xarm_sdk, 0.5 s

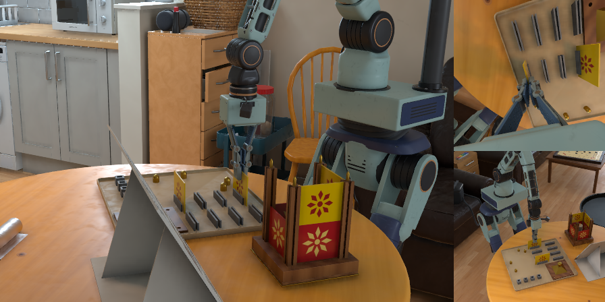R 417 -44 79, 0 0 -100, 93 -38 0, 2. Base. Camera 1332 952 535, -63 -72 -29, -76 65 2
arm.set_servo_cartesian([417.0, -44.4, 79.3, 179.9, 0.1, 67.9])
arm.set_gripper_position(11)
base.move(0.0, 0.0, 0.0)

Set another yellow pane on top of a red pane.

arm.set_servo_cartesian([425.9, -28.3, 155.9, 179.9, -0.2, 67.9])
arm.set_gripper_position(0)
base.move(-0.1, -0.1, 0.0)
